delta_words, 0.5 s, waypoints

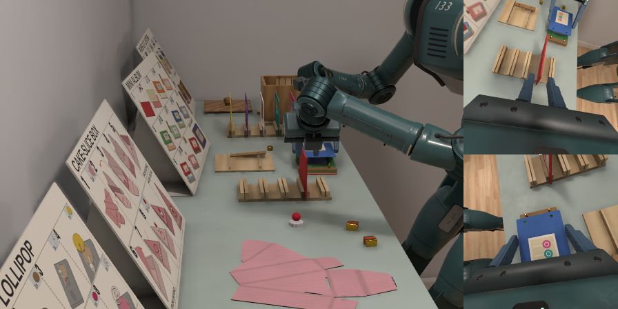R 202 548 1868, -1 77 -64, -100 0 2, 93. L 154 469 1582, -1 71 70, 100 -1 2, 26. Base. Camera 597, 0 29 96, 100 2 0

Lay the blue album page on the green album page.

R down 6 near 22 tipaway 0 close 3 L right 0 B500500500
